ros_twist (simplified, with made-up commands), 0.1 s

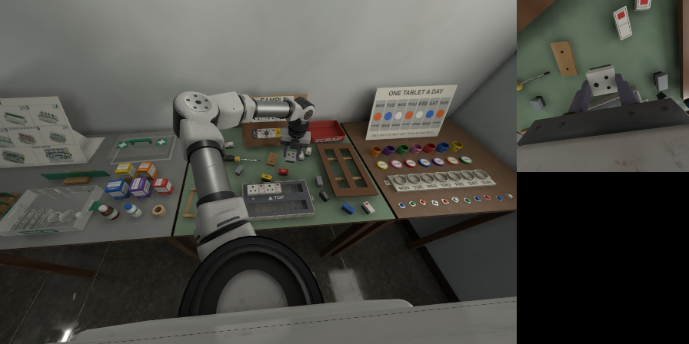R 754 -190 93, 0 1 -100, -25 -97 -1, 44. Base. Head -4 53. Camera 244 -6 650, 61 -5 -79, -8 -100 0

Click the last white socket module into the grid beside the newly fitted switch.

twist: {linear: {x: -0.195, y: 0.056, z: 0.001}, angular: {x: 0.00, y: 0.02, z: -1.94}}
gripper: {position: 0.034}
cmd_vel: {linear: {x: 0.000, y: 0.000}, angular: {z: 0.00}}
head: {pan: 0.00, tilt: 0.00}
